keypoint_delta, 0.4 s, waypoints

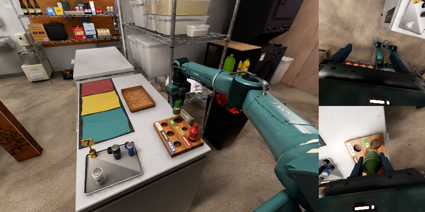R 94 412 593, 0 100 0, 91 0 41, 45. L -408 221 64, 0 100 1, 91 -1 41, 110. Base. Head -24 36. Camera 1406, 0 58 81, 100 0 0

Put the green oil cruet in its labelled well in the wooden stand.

R508509506508500503496500497 L500500500 B500500500
